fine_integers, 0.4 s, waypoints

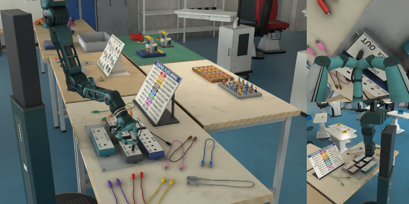R 211 -486 909, 23 -15 -96, 12 99 -12, 0, tips 0 -9 138, 6 3 135, -8 5 138. Base. Camera -607 -1788 1744, 54 75 -37, 81 -58 0
21141,-48624,90860,1523,28920,-2022,0,0,-929,13772,557,322,13514,-793,458,13786,0,0,0

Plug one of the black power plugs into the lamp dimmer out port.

21106,-48643,90269,1551,29319,-1747,0,0,-144,13185,-40,23,13033,298,-137,12998,-2,0,1
